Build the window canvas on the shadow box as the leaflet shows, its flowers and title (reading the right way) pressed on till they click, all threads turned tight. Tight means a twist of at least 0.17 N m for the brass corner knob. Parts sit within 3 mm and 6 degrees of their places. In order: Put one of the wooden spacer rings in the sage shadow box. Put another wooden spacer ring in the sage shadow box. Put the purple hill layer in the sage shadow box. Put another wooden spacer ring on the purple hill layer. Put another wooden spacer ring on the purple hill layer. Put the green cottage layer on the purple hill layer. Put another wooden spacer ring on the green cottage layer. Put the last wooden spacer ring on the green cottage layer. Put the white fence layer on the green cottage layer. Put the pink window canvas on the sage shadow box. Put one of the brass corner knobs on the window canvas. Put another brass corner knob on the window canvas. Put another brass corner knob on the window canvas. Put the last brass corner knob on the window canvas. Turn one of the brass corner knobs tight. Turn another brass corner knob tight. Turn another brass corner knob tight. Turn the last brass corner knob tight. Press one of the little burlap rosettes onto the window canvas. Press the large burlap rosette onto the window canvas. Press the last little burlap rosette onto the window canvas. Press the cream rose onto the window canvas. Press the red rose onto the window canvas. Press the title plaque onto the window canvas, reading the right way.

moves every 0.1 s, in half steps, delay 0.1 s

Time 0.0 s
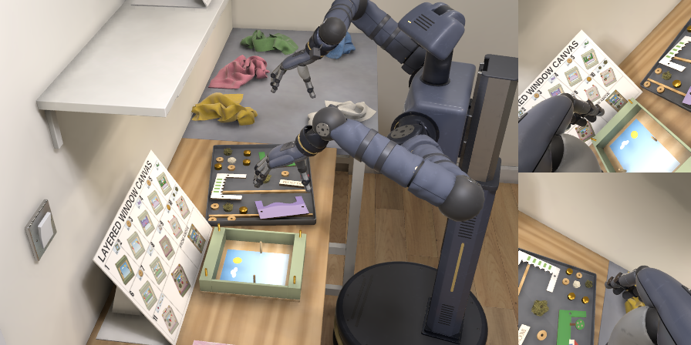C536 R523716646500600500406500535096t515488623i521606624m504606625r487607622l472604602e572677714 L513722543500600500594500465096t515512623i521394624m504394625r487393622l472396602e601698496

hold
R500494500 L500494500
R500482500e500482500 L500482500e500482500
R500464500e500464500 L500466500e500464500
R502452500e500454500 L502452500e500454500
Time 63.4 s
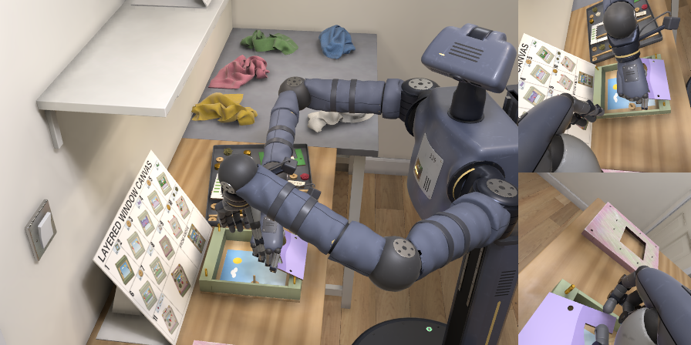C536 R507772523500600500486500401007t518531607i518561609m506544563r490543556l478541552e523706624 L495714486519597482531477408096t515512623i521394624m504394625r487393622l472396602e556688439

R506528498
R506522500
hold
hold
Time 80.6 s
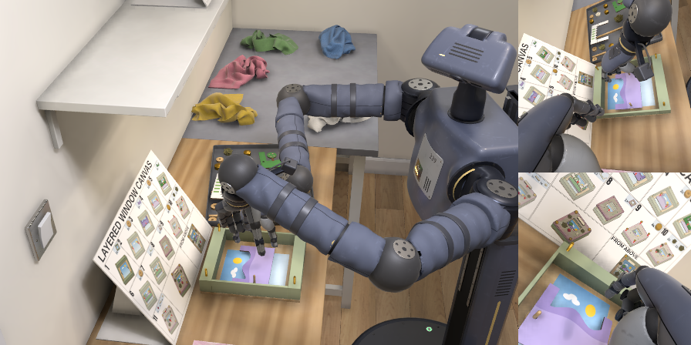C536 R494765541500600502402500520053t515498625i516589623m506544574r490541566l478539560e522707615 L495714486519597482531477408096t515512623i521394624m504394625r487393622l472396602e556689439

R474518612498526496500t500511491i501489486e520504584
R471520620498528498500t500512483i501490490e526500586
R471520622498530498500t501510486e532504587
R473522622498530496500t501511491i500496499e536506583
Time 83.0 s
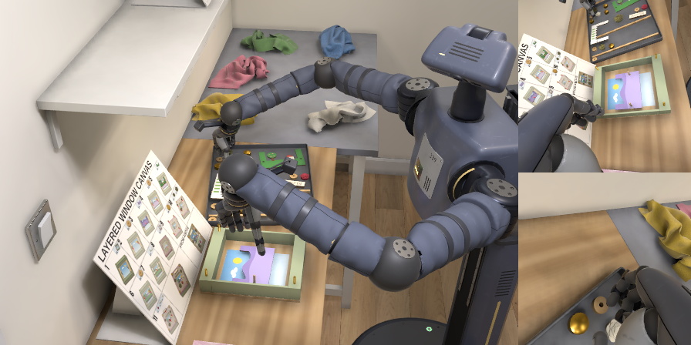C536 R467785661505599487463514592019t517523606i517571608m506543574r490541566l479539560e549711665 L495714486519597482531477408096t515512623i521394624m504394625r487393622l472396602e556688439

R498526498
R500518498
R500510498
R502506498
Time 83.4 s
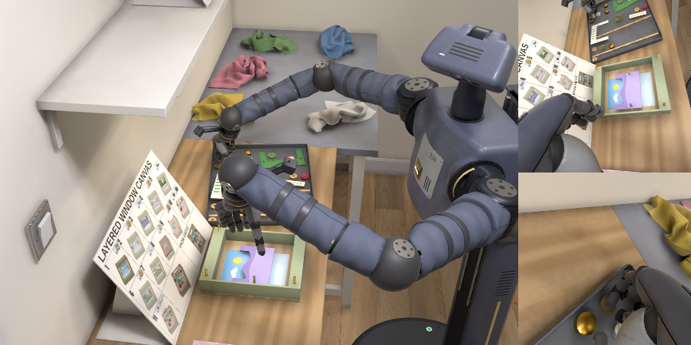C536 R467789661505599487464514592019t517523606i517571607m506543574r490541566l479539560e548713664 L495714486519597482531477408096t515512623i521394624m504394625r487393622l472396602e556688439

R508504503500500500500
R514504505
R518504507
R518504507
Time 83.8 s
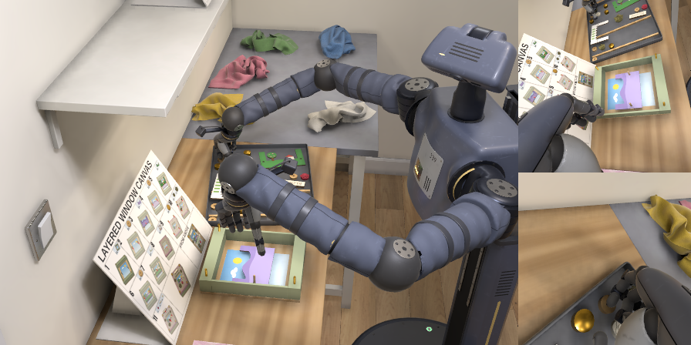C536 R468789661505599488463513592019t517523606i517570607m506543574r490541566l479539560e549713665 L495714486519597482531477408096t515512623i521394624m504394625r487393622l472396602e556688439

R512504505
R506502502
R502496500
R502486500i500502501
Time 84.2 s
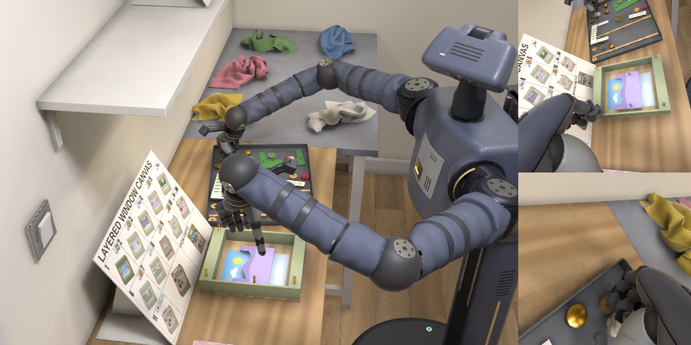C536 R470789662505599488463513592019t517523606i517570607m506543574r490541566l479539560e551713667 L495714486519597482531477408096t515512623i521394624m504394625r487393622l472396602e556688439

R500472500i500501501
R500464500i500500499
R502474500i500499500
R500490500
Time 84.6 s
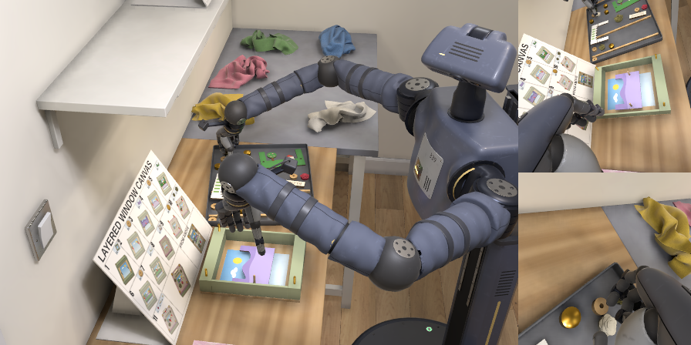C536 R470784662505599487464514592019t517523607i517571608m506543574r490541566l479539560e552711668 L495714486519597482531477408096t515512623i521394624m504394625r487393622l472396602e556688439

hold
hold
hold
hold
R500496502504502498500t500502499i500498499
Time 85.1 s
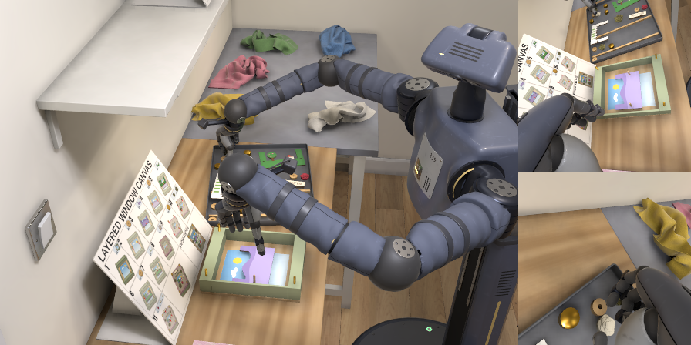C536 R470783662505599487464514592019t517523607i517571608m506543574r490541566l479539560e552711668 L495714486519597482531477408096t515512623i521394624m504394625r487393622l472396602e556688439

R497494508508504497500t500504499i501495498m500500498r500500498l500500498
R493506514515510493500t500501499i500498499m500501500r500499500l501500500
R493520520521514490500t500500501i500501501m500500501r500500501l500500501
R493524520521514490500l500500501
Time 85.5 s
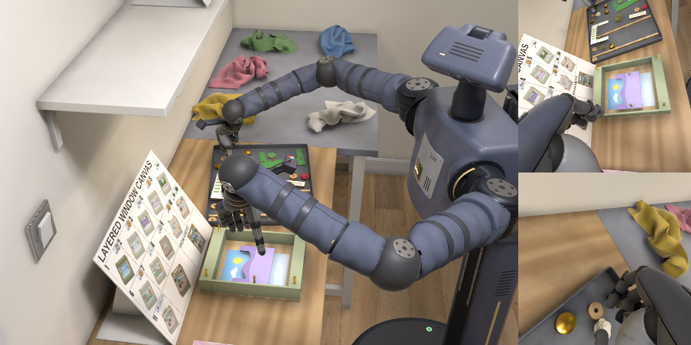C536 R470783664507599493467509594015t517526606i517567607m506544573r490540565l479539559e549711666 L495714486519597482531477408096t515512623i521394624m504394625r487393622l472396602e556688439

R493518516517512493500
R497508508510506497500
R500502502504502498500
hold
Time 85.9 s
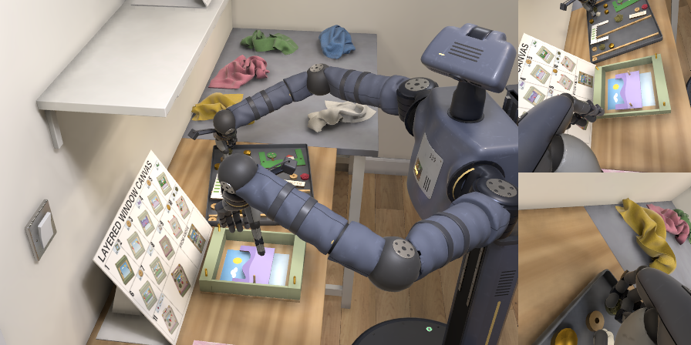C536 R468787667513599504475500597017t517525607i517570608m506543575r490540566l479539560e544714660 L494714486519597482531477408096t515512623i521394624m504394625r487393622l472396602e556688439

hold
R500506500
R500512500498500500500e498498498
R500516500
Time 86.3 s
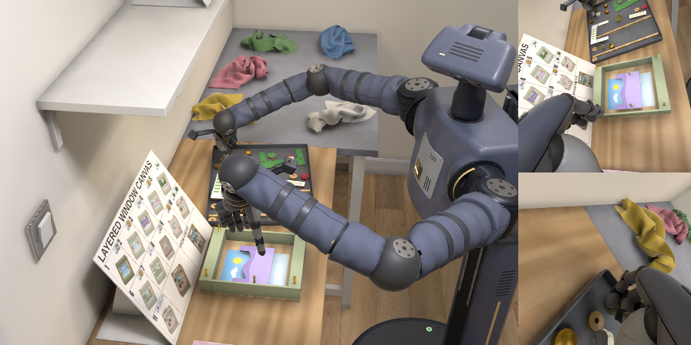C536 R468787667513599504476499597017t517525607i517570608m506543575r490540566l479539560e543714659 L495714486519597482531477408096t515512623i521394624m504394625r487393622l472396602e556688439

R498516500
R500514498
R500510498
R500506500
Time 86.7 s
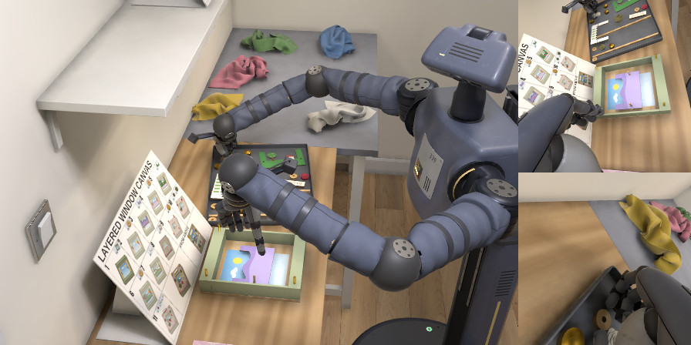C536 R468791667513599503476500597017t517525607i517570608m506543575r490540566l479539560e543715658 L495714486519597482531477408096t515512623i521394624m504394625r487393622l472396602e556688439

hold
hold
Rt500505500i500496500
Ri500495500
Ri500495500
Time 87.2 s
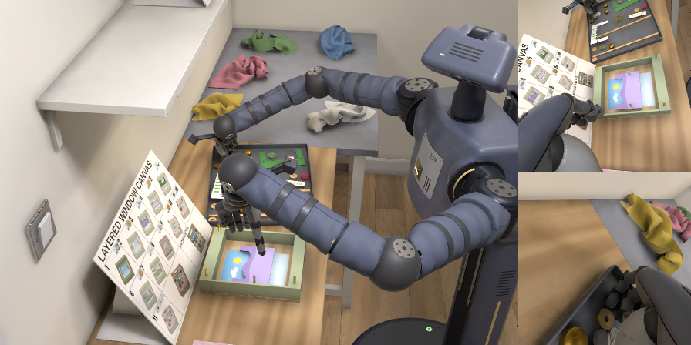C536 R468792667513599503476500597015t517526607i517569608m506543575r490540566l479539560e542715658 L495714486519597482531477408096t515512623i521394624m504394625r487393622l472396602e556688439

Ri501495500
Rt500497500i500497500
Rt500499499i500498499m500500499r500500499l500500499
Rt500501498m500500497r500500497l501500497
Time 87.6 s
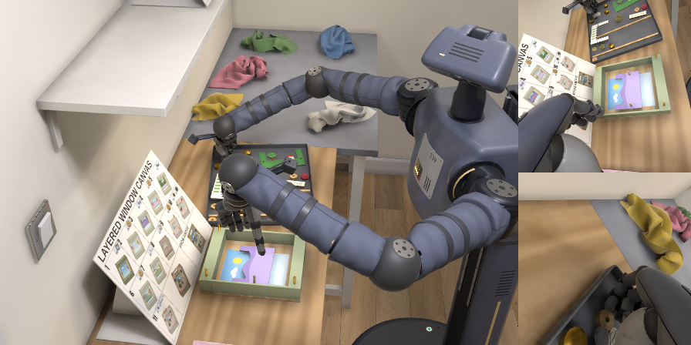C536 R468792667513599503476500597010t517528607i518564608m506543575r490540566l479539560e542715658 L495714486519597482531477408096t515512623i521394624m504394625r487393622l472396602e556688439

Rt501504498i501497498
Rm500500497r500500497l501500497
Rm500500497r500500497l500500498
Rt500502500m500500497l500500498
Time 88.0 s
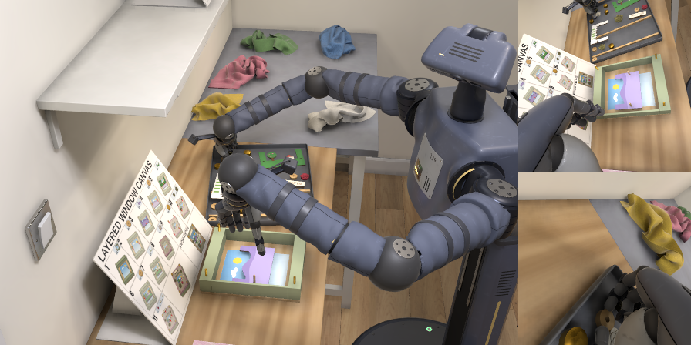C536 R468792667513599503476500597009t518529606i518563608m506543571r490540563l479539557e542715658 L495714486519597482531477408096t515512623i521394624m504394625r487393622l472396602e556688439

R500498500m500500497r500501498l500501498
R500488500i500496499m500500497r500501498
R502474500
R502460498
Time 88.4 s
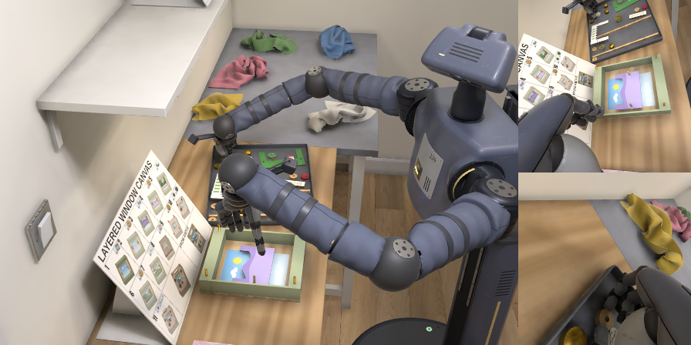C536 R468791667513599503476500597009t518530606i518564608m506544567r490541560l479540554e543715658 L495714486519597482531477408096t515512623i521394624m504394625r487393622l472396602e556688439

R503452492500498500500
R508462471500494500500
R516478445500490498500
R522488415500486498500e498488500
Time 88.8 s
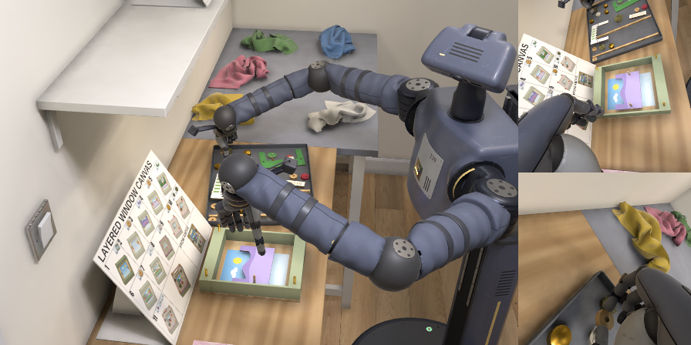C536 R469782665513599503474500596009t518530606i518563608m506544566r490541560l479540554e544711661 L495714486519597482531477408096t515512623i521394624m504394625r487393622l472396602e556688439

R528492394500484500500e494492496
R533494380500480500500e489494489
R535496376500480500500
R535496376500480498500
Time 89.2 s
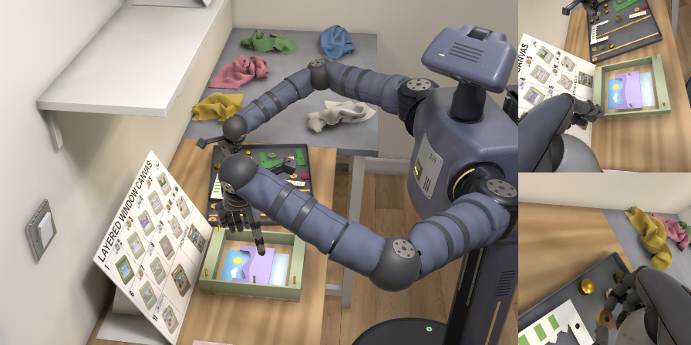C536 R475780644512599505462500593009t518530606i518563608m506544566r490541560l479540554e543710660 L495714486519597482531477408096t515512623i521394624m504394625r487393622l472396602e556689439

R535496376498480498500
R533494376498478500500e469502460
R533494376500478500500e464500449
R535494376500480498500e462502443
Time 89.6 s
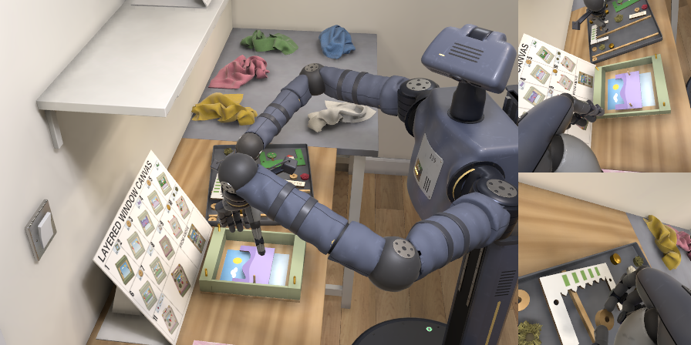C536 R482779617511599507448500586009t518530606i518563608m506544566r490541560l479540554e538711654 L495714486519597482531477408096t515512623i521394624m504394625r487393622l472396602e556688439

R535496376500480498500e463506437
R533494376500480500500
R533494376498480500500e464506419
R535496376498480498500e464486413
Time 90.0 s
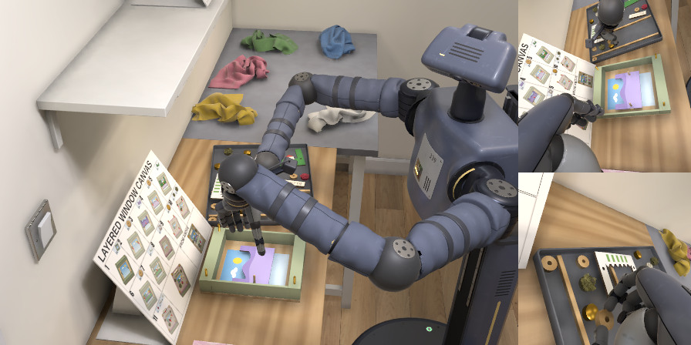C536 R489778591510599509436499577009t518530606i518563608m506544566r490541560l479540554e530712640 L495714486519597482531477408096t515512623i521394624m504394625r487393622l472396602e556688439

R535494378500480498500e465464401
R533494386500480500500e473464404
R527496402500482500500e482466414
R519504431500488500500e491482437
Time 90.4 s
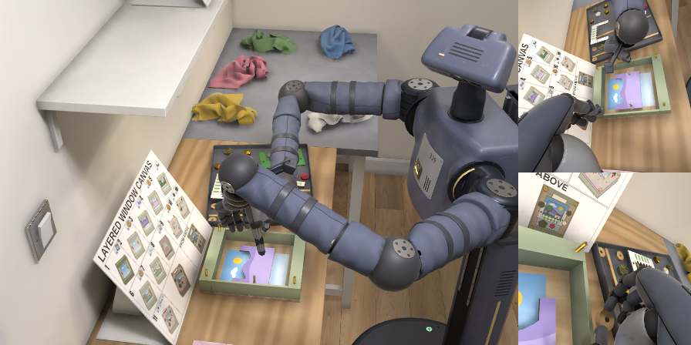C536 R496777565509599511425500567009t518530606i518563608m506544566r490541560l479540554e522707620 L495714486519597482531477408096t515512623i521394624m504394625r487393622l472396602e556688439

R511510459498494500500e497500464
R505510482t499501500i501496498m500501500e499504486
hold
hold
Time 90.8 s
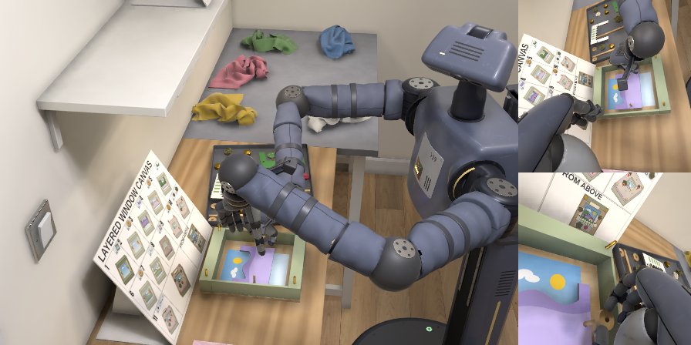C536 R498778555509599511422500562009t518529606i518563608m506544566r490541560l479540554e521705610 L495714486519597482531477408096t515512623i521394624m504394625r487393622l472396602e556688439

hold
R500502498
R498508498
R498510498
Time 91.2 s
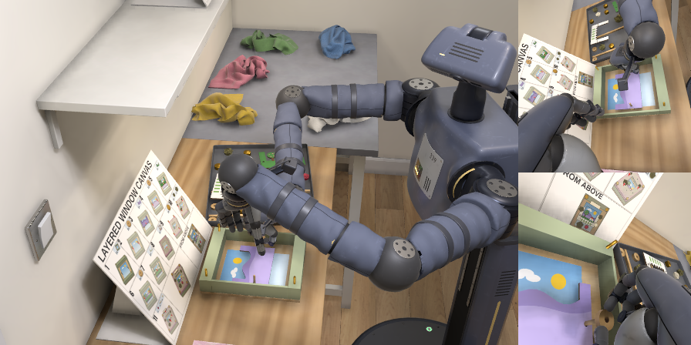C536 R498779555509599510422500562010t518529607i518563608m506544566r490541560l479540554e521705610 L495714486519597482531477408096t515512623i521394624m504394625r487393622l472396602e556688439

R500508500
R500508500
R500508500
R500506500
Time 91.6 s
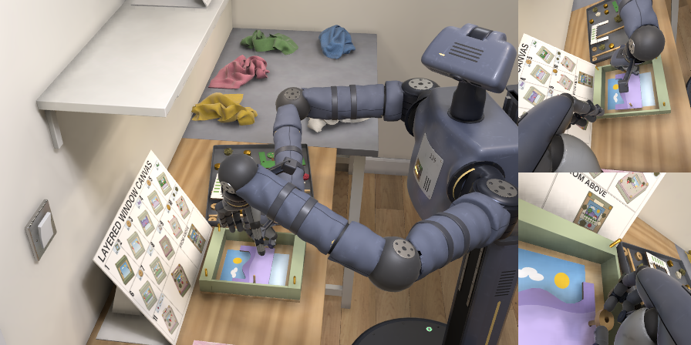C536 R498781554509599510422500562010t518529607i518563608m506544566r490541560l479540554e521706609 L495714486519597482531477408096t515512623i521394624m504394625r487393622l472396602e556688439

hold
hold
hold
R502508500
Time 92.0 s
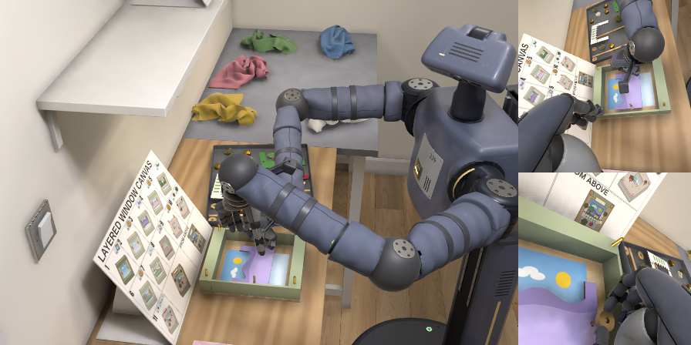C536 R498782554509599510422500562010t517529607i518563608m506544566r490541560l479540554e521707609 L495714486519597482531477408096t515512623i521394624m504394625r487393622l472396602e556688439

R502518500
R500524500
R500522500
R500516500
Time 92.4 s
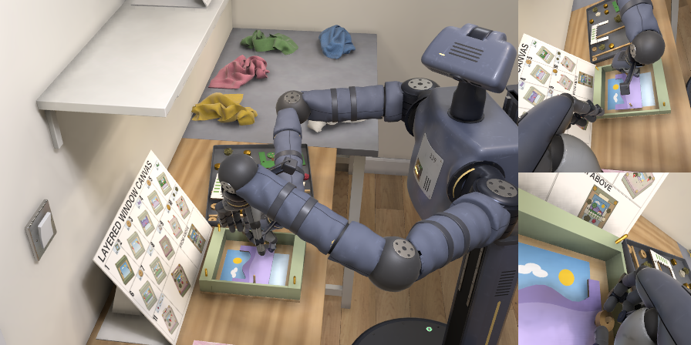C536 R498785554509599511422500562010t517529607i518563608m506544566r490541560l479540554e521709609 L495714486519597482531477408096t515512623i521394624m504394625r487393622l472396602e556688439

R500510500
hold
hold
Ri500498499
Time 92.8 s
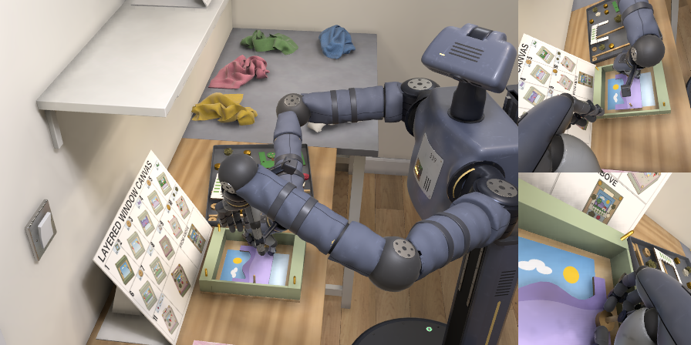C536 R498787554509599510422500562010t517529607i518563608m506545566r490541560l479540554e521710608 L495714486519597482531477408096t515512623i521394624m504394625r487393622l472396602e556688439

Rt500501500i500499500
Rt500499500i500501500
Rt500497500i500502500
Rt500496500i500503500
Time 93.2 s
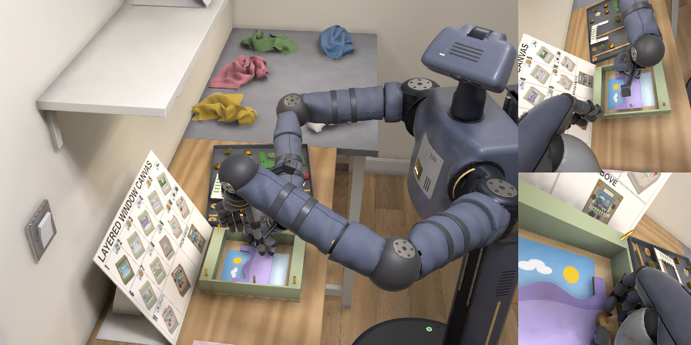C536 R498787554509599510422500562010t517529607i518563608m506545566r490541560l479540554e521710608 L495714486519597482531477408096t515512623i521394624m504394625r487393622l472396602e556688439

Rt500495500i500504500
Rt499496500i499506500m500500503r500500502l500500502
Rm500501505r500500503l500499504
Rm500499508r500500504l500499504
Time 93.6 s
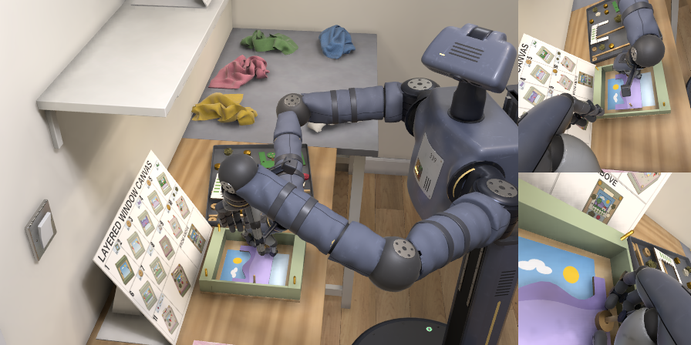C536 R498787554509599510422500562018t517523607i518568608m506545566r490541560l479540554e521710608 L495714486519597482531477408096t515512623i521394624m504394625r487393622l472396602e556688439

Rm500499508
R500502500t500500499m500499508r500500502l500500502
R500494500m500501507r500500502
R498482500m500501506
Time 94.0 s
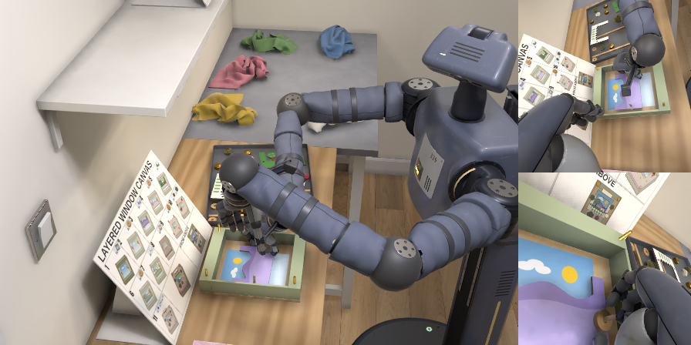C536 R499786554508599510422500562020t517523607i517571608m506543573r490541564l478539558e521710608 L495714486519597482531477408096t515512623i521394624m504394625r487393622l472396602e556688439

R498458500r500499501
R502442504m500500498e499466512
R506450521m500500496e500466524
R511472545500502502500e503476540
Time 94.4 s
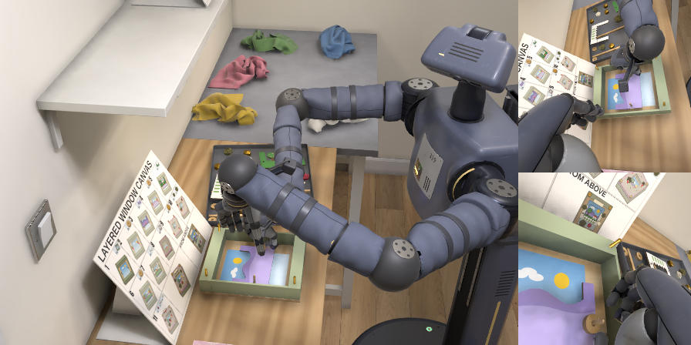C536 R498779555509599510422500562020t517523606i517571608m506544578r490540566l478539559e521706610 L494714486519597482531477408096t515512623i521394624m504394625r487393622l472396602e556688439

R518496578500506504500e509490567
R523506602500510506500
R529514620499510508500
R533514629501510508500
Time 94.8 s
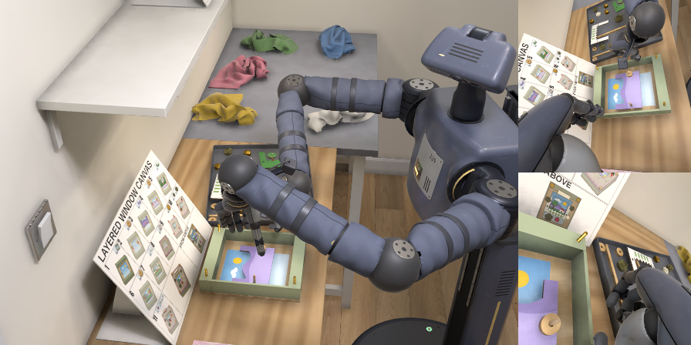C536 R502776569506599510424498565020t517523606i517571608m506544574r490540566l478539559e523702624 L494714486519597482531477408096t515512623i521394624m504394625r487393622l472396602e556688439

R532516631501510508500e546494612
R530516631500510506500
R530514631500510506500
R532516631501510508500
